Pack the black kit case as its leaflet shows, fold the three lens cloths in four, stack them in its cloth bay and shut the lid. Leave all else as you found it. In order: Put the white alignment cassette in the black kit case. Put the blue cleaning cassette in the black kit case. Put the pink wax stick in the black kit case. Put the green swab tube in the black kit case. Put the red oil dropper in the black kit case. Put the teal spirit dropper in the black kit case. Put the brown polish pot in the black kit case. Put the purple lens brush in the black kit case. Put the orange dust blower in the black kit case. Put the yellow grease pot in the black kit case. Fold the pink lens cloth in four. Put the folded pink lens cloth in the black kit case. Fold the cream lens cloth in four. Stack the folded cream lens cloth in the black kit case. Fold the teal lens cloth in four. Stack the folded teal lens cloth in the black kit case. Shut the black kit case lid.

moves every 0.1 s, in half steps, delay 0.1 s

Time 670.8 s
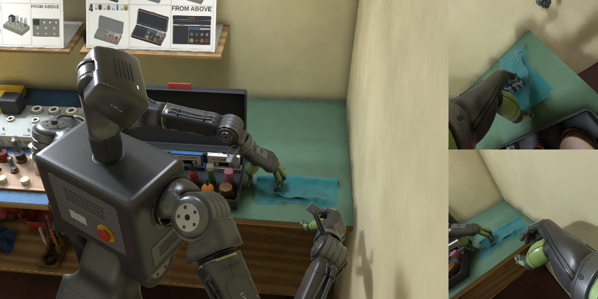C539 R546763496454557568583500556032t515523624i521571625m504571625r487571621l472573609e511744384 L519779549497600504401496513058t515490624i521417625m504416625r488416622l473414609e423724571

L498502498
L501504496
L503502494
L505502493
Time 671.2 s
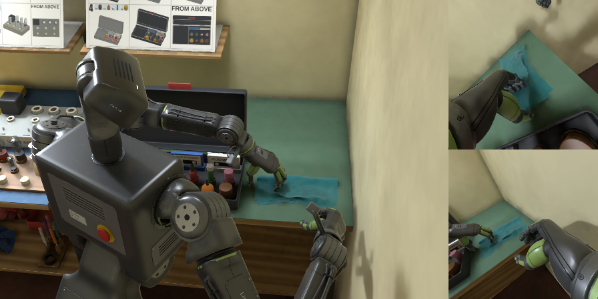C539 R546763496454557568583500556032t515523624i521571625m504571625r487571621l472573609e511744384 L519779549497600504401497513057t515490624i520419625m504417625r488416622l473414609e423724571

L507502493i501497501
L507502491
L507502491i501496501
L507504493i501496500
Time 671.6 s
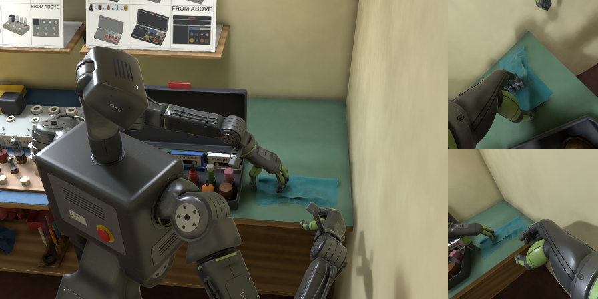C539 R546763496454557568583500556032t515523624i521571625m504571625r487571621l472573609e511744384 L521779547497600504401497513057t515490624i521419626m504417625r488416622l473414609e425724570

L505504493
L503502494i501495500
L501502496i501495500
Li501495500
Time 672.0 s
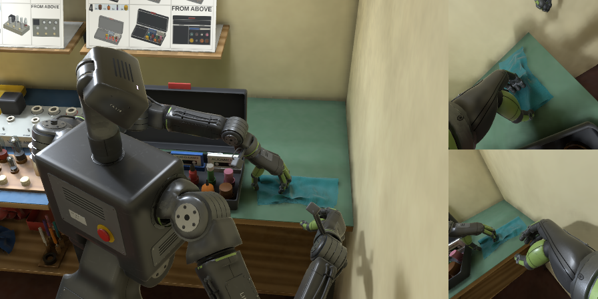C539 R546763496454557568583500556032t515523624i521571625m504571625r487571621l472573609e511744384 L522779546497600504401497513058t515490624i521418625m504417625r488416622l473414609e427724569

hold
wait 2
L498502500498500500500
L498504500497500495500
L496502499495500495500
